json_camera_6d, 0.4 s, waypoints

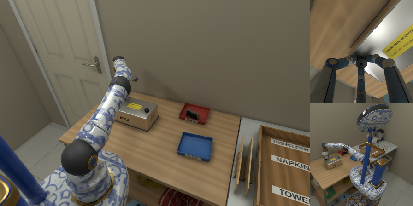R -197 -40 1248, 5 80 60, -27 59 -76, 27, tips 0 -21 147, 18 11 147, -19 10 147. Base. Camera 828, -5 -80 -60
{"arm": {"position": [-0.197, -0.040, 1.248], "rotation": [0.963, 0.123, -0.241, -0.266, 0.593, -0.760], "gripper": 0.027, "thumb": [0.000, -0.021, 0.147], "index": [0.018, 0.011, 0.147], "middle": [-0.019, 0.010, 0.147]}, "base": [0.000, 0.000, 0.000]}

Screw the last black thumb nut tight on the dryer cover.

{"arm": {"position": [-0.198, -0.040, 1.248], "rotation": [0.928, 0.187, -0.324, -0.370, 0.578, -0.727], "gripper": 0.009, "thumb": [0.000, -0.015, 0.144], "index": [0.009, 0.005, 0.142], "middle": [-0.010, 0.006, 0.142]}, "base": [0.000, 0.000, 0.000]}
